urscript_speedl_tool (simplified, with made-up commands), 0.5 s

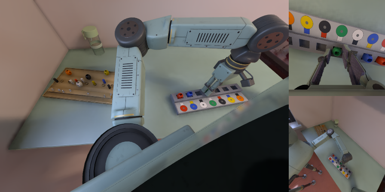R 317 372 278, 0 100 0, -92 0 -40, 33. Base. Head -27 57. Camera 428, 0 84 54, 100 0 0

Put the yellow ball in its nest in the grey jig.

speedl(in_tool([-0.003, 0.004, -0.039, 0.00, 0.00, 0.00]), a=5)
rq_move(184)
set_base([0.000, 0.000, 0.000])
set_head([0.00, 0.00])
